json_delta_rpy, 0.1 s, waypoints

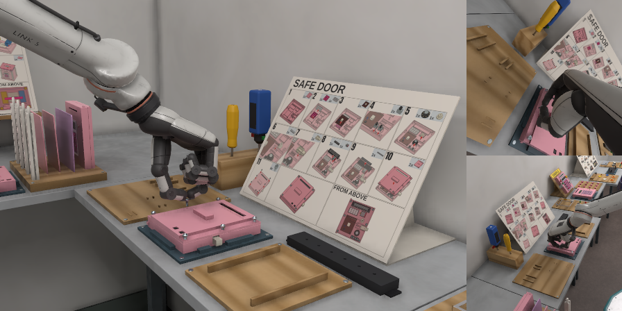R 401 -448 38, -15 -10 -98, 54 -84 0, 0, tips 24 55 155, 26 77 157, 9 62 100, -14 58 89, -30 57 81. Base. Camera -509 -517 362, 97 -2 -25, -2 -100 1

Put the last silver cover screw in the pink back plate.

{"arm": {"position": {"x": -0.7, "y": -1.9, "z": -3.8}, "rotation": {"roll": 0.6, "pitch": -0.7, "yaw": -0.1}, "thumb": {"thumb_x": 0.3, "thumb_y": 1.2, "thumb_z": -0.6}, "index": {"index_x": 0.0, "index_y": -1.4, "index_z": -0.6}, "middle": {"middle_x": -0.3, "middle_y": -0.3, "middle_z": 0.7}, "ring": {"ring_x": -0.1, "ring_y": 0.0, "ring_z": 0.3}, "little": {"little_x": -0.2, "little_y": -0.4, "little_z": 0.5}}, "base": {"forward": 0.4, "left": 1.0, "turn_left": 0.0}}
